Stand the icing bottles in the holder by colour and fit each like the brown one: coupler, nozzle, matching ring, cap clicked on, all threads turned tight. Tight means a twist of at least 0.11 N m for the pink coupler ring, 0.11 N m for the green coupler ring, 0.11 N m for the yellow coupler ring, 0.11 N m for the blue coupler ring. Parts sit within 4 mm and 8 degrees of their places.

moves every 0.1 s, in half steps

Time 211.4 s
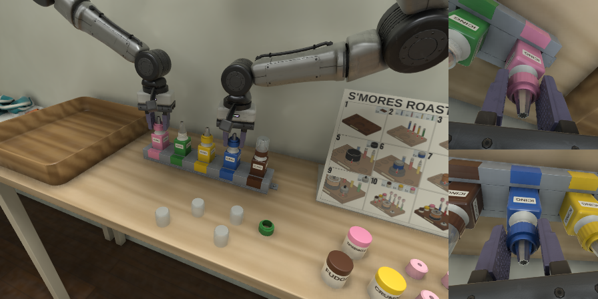C531 R512579390501600503401500513032e584504361 L456580411500600500401500515033e389490428

R499506498488558502500 L500500500501616502500
R499504496496582501500 L500500500500616500500
R502502499500606500500 L500500500500614500500
R502502499500618500500 L500500500500614500500
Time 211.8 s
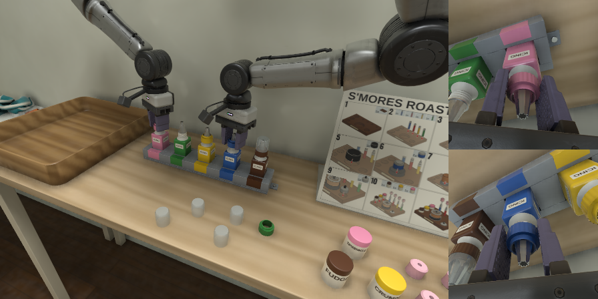C531 R512580390500600500420500560032e581508353 L456581411500600500435500576033e397485438

R502502499500620500500 L500500500500608500500
R500502500500620500500 L500500500500570500500
R500502500500622500500 L500500500500528500500
R499502498502622499500
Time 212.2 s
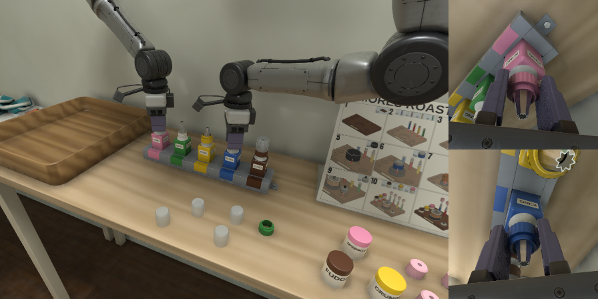C531 R512580390500600499504501600032e573513339 L456581411500600500481500598033e403481444

R500502500502620499500 L500500500500500500500
R500502500500620500500
R500500500500620500500
R500500500500622500500
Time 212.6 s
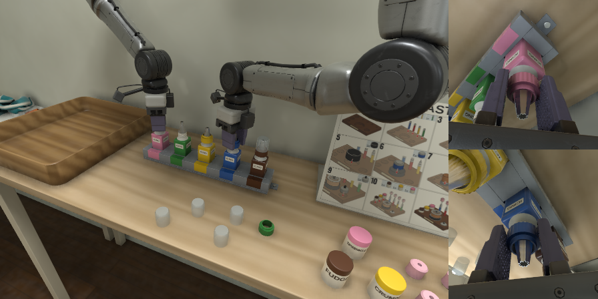C531 R512580389500600500577500563032e561516326 L456581411500600500481500598033e403481444

R500500500500622500500
R500500500500622500500
R500500500500620500500
R500500500499620498500
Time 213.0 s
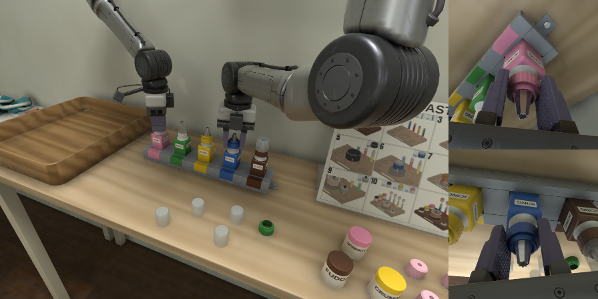C531 R512580389499600500599501483032e544516316 L456581411500600500481500598033e403481444

R499500503499620498500
R500500500499620498500
R500500500502612499500
R500500500502574499500
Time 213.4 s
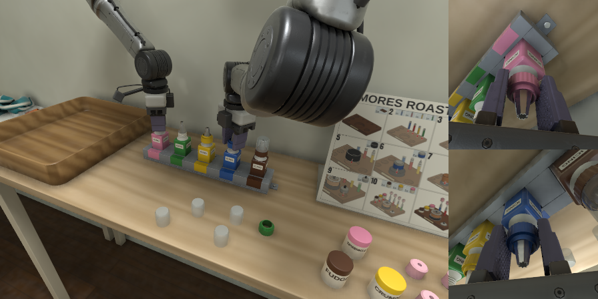C531 R512580389500600500562500422032e522513311 L456581411500600500481500598033e403481444

R500500500500530500500
hold
hold
R500500500500500500510 L500500500500500500510
L500500500500500500509
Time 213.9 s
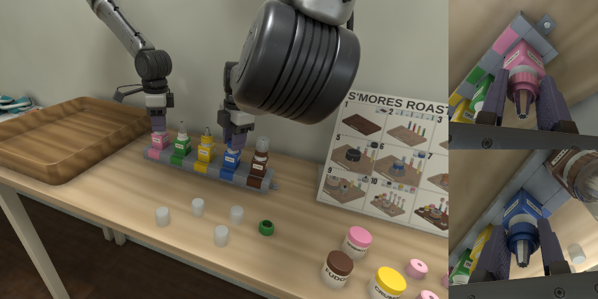C531 R512580389500600500551500414032e519512311 L456581411500600500481500598033e403481444

hold
hold
hold
hold
